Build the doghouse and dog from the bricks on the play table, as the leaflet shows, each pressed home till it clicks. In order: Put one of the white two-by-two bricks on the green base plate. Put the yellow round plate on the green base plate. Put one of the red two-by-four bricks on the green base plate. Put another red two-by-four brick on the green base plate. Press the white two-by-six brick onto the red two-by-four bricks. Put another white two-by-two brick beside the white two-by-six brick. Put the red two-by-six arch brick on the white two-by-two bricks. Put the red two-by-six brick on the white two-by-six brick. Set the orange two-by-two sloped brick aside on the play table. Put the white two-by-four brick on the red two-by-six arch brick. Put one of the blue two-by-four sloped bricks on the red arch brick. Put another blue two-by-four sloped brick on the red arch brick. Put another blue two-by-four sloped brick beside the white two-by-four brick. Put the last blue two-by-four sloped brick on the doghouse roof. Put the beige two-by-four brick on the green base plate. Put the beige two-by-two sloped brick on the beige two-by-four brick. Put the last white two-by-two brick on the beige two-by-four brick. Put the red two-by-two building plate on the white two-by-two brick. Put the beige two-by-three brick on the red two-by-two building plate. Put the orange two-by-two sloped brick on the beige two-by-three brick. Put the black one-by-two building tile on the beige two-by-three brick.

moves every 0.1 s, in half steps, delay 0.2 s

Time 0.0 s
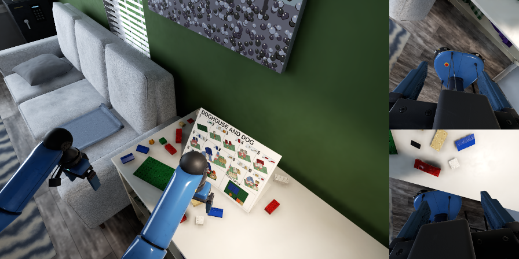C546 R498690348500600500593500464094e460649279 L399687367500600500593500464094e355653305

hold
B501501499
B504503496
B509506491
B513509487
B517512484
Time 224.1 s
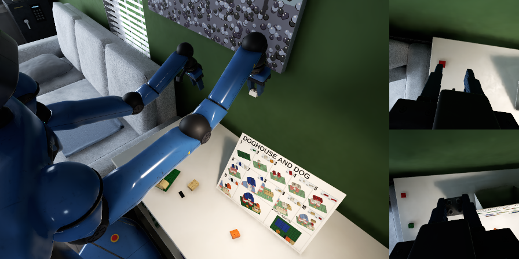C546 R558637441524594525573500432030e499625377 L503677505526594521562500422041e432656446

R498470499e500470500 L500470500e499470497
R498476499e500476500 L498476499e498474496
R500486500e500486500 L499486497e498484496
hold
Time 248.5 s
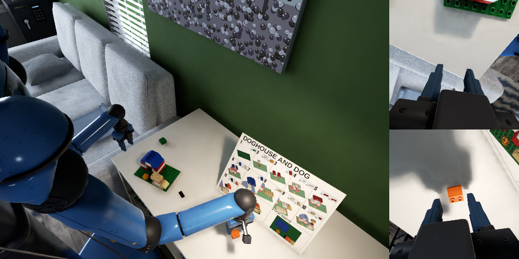C546 R539734343499600500595501531047e463675318 L411729445500600500449500414041e360679385

hold
R501518498
R501536498
R501540498
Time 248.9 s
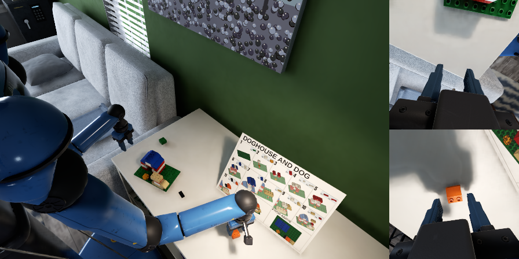C546 R539737342500600500595500531047e463675318 L411729445500600500449500414041e360679385

R501532498501500498460
R498520499501500498460
R497510501500500500460
R500504500500500500460
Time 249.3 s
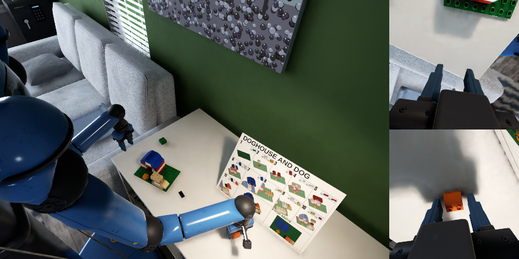C546 R539743342500600500595500531042e463675318 L411729445500600500449500414041e360679385

R500500500500500500469
R500500500
hold
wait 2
R494478503500504500500
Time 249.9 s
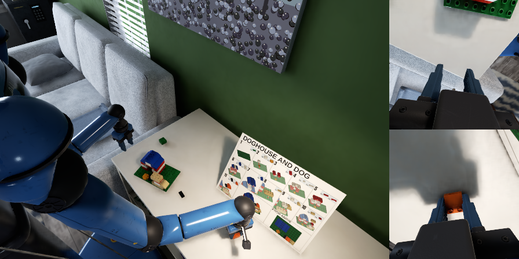C546 R539743342500600500595500531030e463675318 L411729445500600500449500414041e360679385

R484456512500514500500
R455454530500536500500
R428460546500558500500
R412468558500572500500
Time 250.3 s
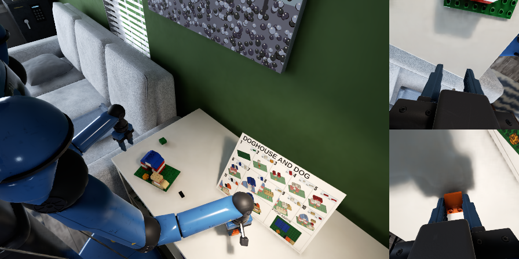C546 R532735347501600500599499512030e459676318 L412729445499600500449500414041e360679385

R407474562499576502500
R406480564501578503500
R406480564502578501500
R406480564502578501500
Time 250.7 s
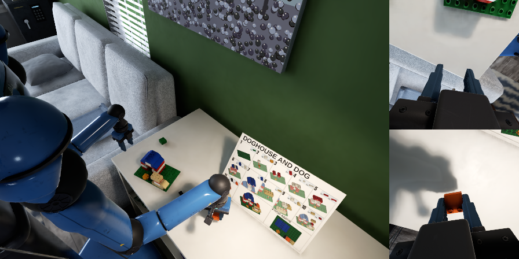C546 R512729361501600499589499455031e447678316 L411729445499600500449500414041e360679385

R404480563501580503500
R404480563501578503500
R406480564502578501500
R404482563502580501500
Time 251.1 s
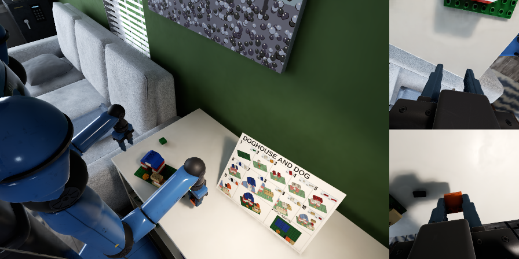C546 R491724375501600499548499412031e441679315 L411729445499600500449500414041e360679385

R403480564502578501500
R405480565501578503500
R409484563501576503500
R418492555502568501500
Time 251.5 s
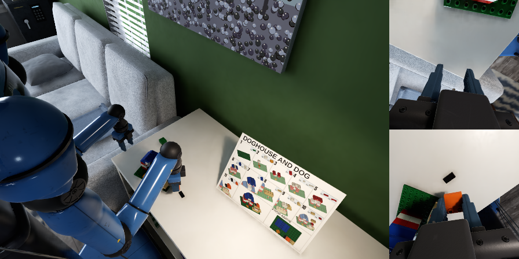C546 R473720387501600499497499400031e440679317 L411729445499600500449500414041e360679385

R429500547502558501500
R451512534501542503500
R472522521501524503500
R486518508500512500500
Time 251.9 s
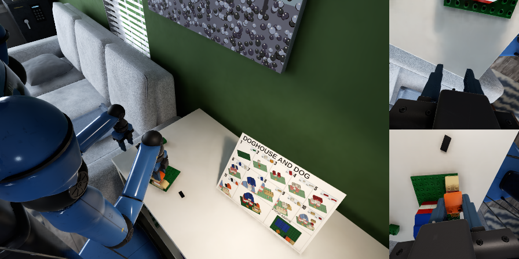C546 R458720398500600500456500410031e439678322 L411729445500600500449500414041e360679385

hold
hold
R500500500
hold
R501502503
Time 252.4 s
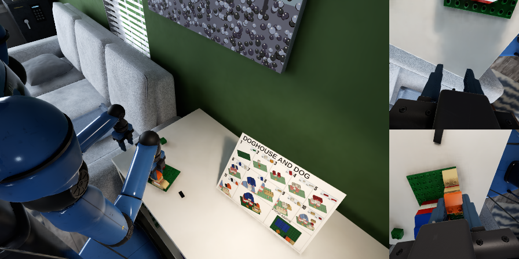C546 R456723399500600499451500413030e439678322 L411729445500600500449500414041e360679385

R500506504
R499508502
R500508500
R500508500
R500510500
